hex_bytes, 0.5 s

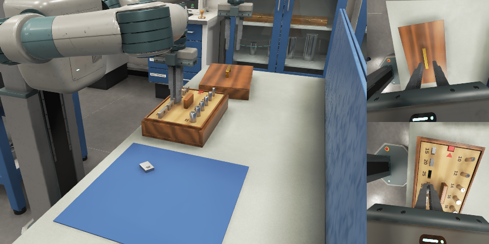R -24 414 993, 0 100 0, 93 0 -36, 8. L 198 321 1305, 0 100 0, 97 0 -23, 32. Base. Camera 484, 0 45 89, 100 0 0

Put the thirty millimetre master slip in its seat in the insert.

80B7FE812800800800DB9800800800800800800C06800800800
